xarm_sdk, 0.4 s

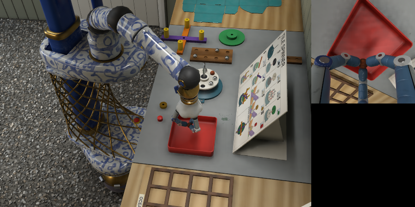R 591 -257 83, -1 3 -100, 92 39 0, 14, tips 0 -15 132, 13 7 132, -13 7 132. Base. Camera 983 -1106 1228, -36 58 -73, 89 46 -7
arm.set_servo_cartesian([590.8, -257.2, 82.8, 179.9, -1.6, 113.2])
arm.set_gripper_position(85)
arm.move_thumb(0.0, -15.1, 131.9)
arm.move_index(13.1, 7.3, 131.9)
arm.move_middle(-13.2, 7.4, 132.0)
base.move(0.0, 0.0, 0.0)

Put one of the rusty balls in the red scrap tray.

arm.set_servo_cartesian([591.0, -257.4, 19.1, 180.3, 0.0, 113.2])
arm.set_gripper_position(0)
arm.move_thumb(0.0, -10.8, 129.4)
arm.move_index(6.7, 3.8, 127.4)
arm.move_middle(-6.6, 4.0, 127.5)
base.move(0.1, 0.0, 0.0)
